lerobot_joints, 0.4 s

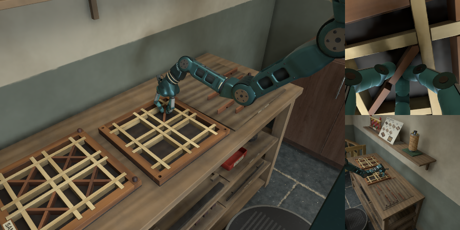R joints -8 35 68 27 -68 141, 627 127 33, 5 6 -100, -71 -70 -8, 6, tips 0 -18 153, 7 4 152, -7 4 151. Torso joints 656. Base. Camera -98 803 745, 57 -56 -60, -70 -71 0
{"j1.pos": -7.5, "j2.pos": 35.2, "j3.pos": 67.9, "j4.pos": 27.4, "j5.pos": -67.6, "j6.pos": 140.5, "grip.pos": 4, "thumb_x.pos": 0.0, "thumb_y.pos": -18.5, "thumb_z.pos": 153.2, "index_x.pos": 7.3, "index_y.pos": 4.2, "index_z.pos": 152.0, "middle_x.pos": -6.6, "middle_y.pos": 3.8, "middle_z.pos": 151.5, "t1.pos": 655.9, "forward.pos": 0.0, "left.pos": 0.0, "turn_left.pos": 0.0}

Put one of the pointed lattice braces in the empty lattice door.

{"j1.pos": -7.5, "j2.pos": 35.2, "j3.pos": 67.9, "j4.pos": 27.4, "j5.pos": -67.5, "j6.pos": 140.5, "grip.pos": 9, "thumb_x.pos": 0.0, "thumb_y.pos": -21.5, "thumb_z.pos": 152.2, "index_x.pos": 10.3, "index_y.pos": 6.2, "index_z.pos": 152.0, "middle_x.pos": -9.6, "middle_y.pos": 5.8, "middle_z.pos": 151.5, "t1.pos": 656.0, "forward.pos": 0.0, "left.pos": 0.0, "turn_left.pos": 0.0}
